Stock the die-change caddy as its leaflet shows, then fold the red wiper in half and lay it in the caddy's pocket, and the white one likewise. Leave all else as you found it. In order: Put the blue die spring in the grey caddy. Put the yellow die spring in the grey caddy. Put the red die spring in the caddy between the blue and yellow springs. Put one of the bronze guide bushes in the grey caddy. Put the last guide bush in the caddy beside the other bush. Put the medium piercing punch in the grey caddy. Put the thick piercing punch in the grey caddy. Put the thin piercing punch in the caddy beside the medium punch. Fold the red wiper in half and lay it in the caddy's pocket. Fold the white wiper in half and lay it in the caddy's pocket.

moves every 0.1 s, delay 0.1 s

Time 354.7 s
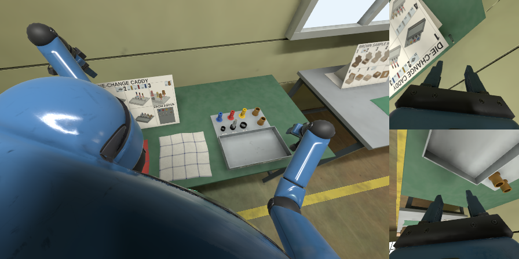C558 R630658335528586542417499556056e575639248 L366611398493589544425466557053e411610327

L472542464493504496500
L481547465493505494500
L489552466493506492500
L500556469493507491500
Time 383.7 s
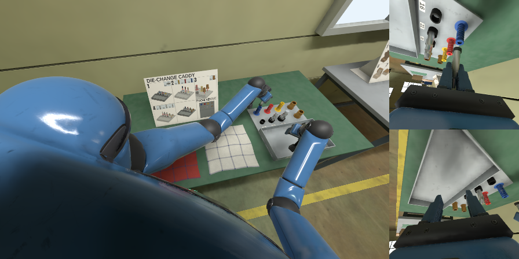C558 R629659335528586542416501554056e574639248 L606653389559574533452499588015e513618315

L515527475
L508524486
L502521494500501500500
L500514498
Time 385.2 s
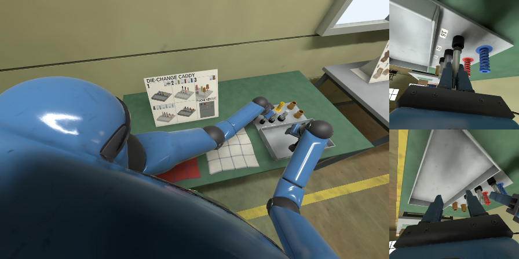C558 R629659335528586542416501554056e574639248 L614670377560574529456500590015e516620310

L499507499501500499500
L499511500
L500512500
L500510499
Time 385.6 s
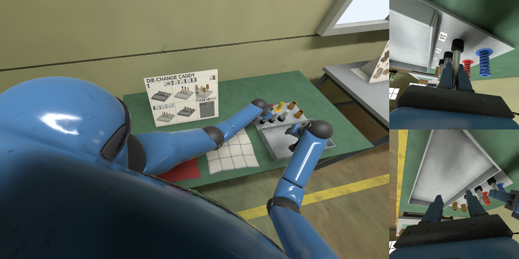C558 R629659335528586542416501554056e575639248 L613673377561573530456500590015e515621310

L500506499
hold
L499500500
hold
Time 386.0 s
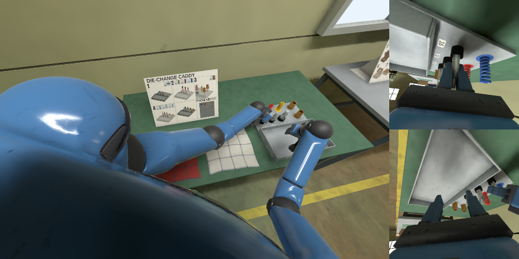C558 R629659335528586542416501554056e574639247 L613677377561573530456500590015e516620310

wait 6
L499500500500500500523
hold
hold
hold
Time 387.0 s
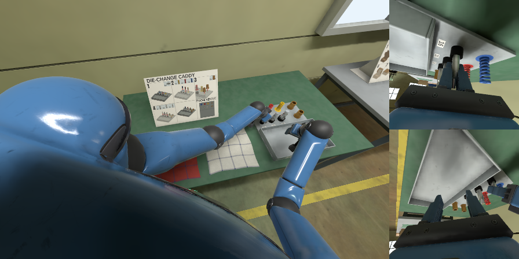C558 R629659335528586542416501554056e574639248 L613677377561573530456500590015e516620310

hold
hold
hold
hold
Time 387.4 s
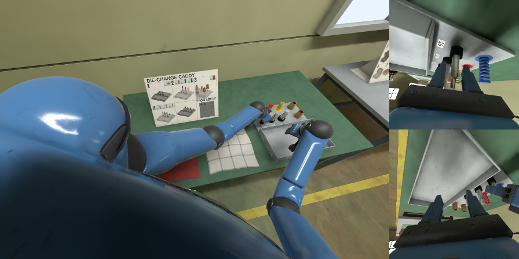C558 R629659335528586542416501554056e575639248 L613677377561573530456500590038e516620310

hold
hold
R493502502498496500506 L500486499
R485505505496491499500 L500473499
R477506507495487498500 L500465500
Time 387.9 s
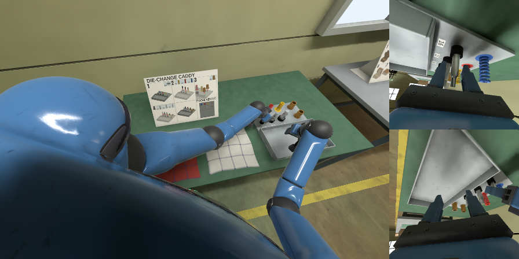C558 R628659336527587542415501552056e574639248 L613675377561573530456500590038e515621310

R473507507494485498500 L498464500500501501524
R471508507494484499500 L491469500501504503500
R472508507494484499500 L483477501502508505500
R472508506494484499500 L473490502503511508500
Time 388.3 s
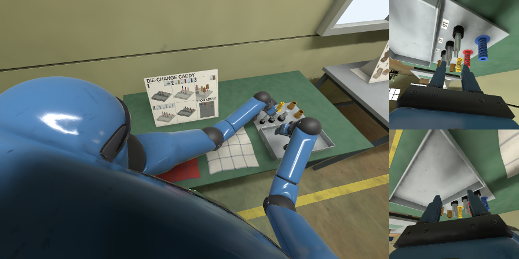C558 R617663339520590539406507532062e571639249 L612660377560574529458498591038e514622310

R471508506494484499500 L466500503503512510500
R471508505494484498500 L461510502502513512500
R471508504494484498500 L456516502502513512500
R472509502494484499500 L454521501501512512500
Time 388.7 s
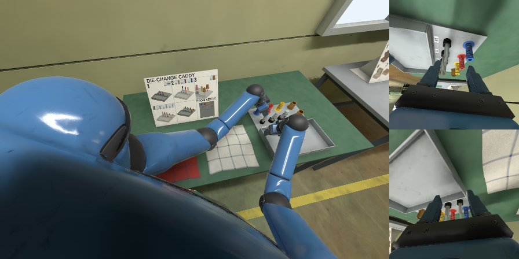C558 R604666342513593535401511508062e568639251 L598659378554581522476490597062e508626311

R473510501495483499500 L453523500500512512500
R474511500495483499500 L453523500499512511500
R475512498494484499500 L452522498499511510500
R476513497494484499500 L452521496499512510500
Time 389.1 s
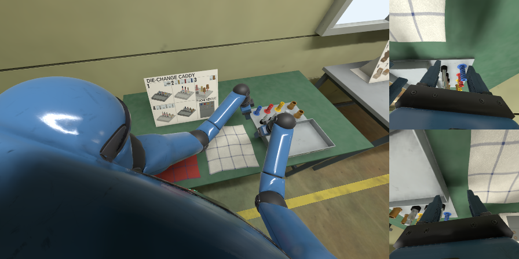C558 R592671342507595530403513482062e565639253 L577669378542590514497486599062e500631311

R477514496494484499500 L453519495498512510500
R481512497495487500500 L461514495498510508500
R487509497496491500500 L471509496498508506500
R493504498498495500500 L485505497
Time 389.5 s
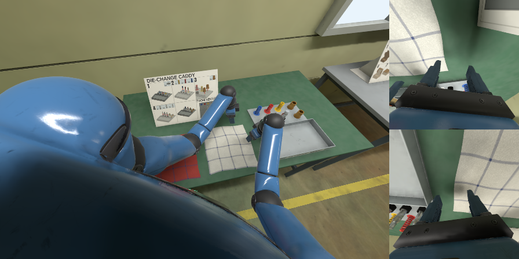C558 R583677341502597522410512459062e562639253 L558677376532595506515489598062e493636310

L496501499
hold
hold
hold
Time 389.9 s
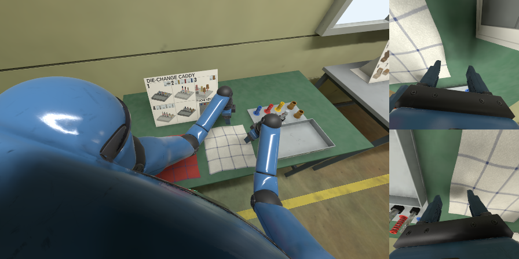C558 R581678341502598520412511455062e561639253 L553678376529596503519491598062e491636310

R500499500 L500499500500501500500
R500495500e500496500 L500495500e500495500
R500487500e500488500 L500487500e500487500
R500479500e500481500 L500479500e500481500
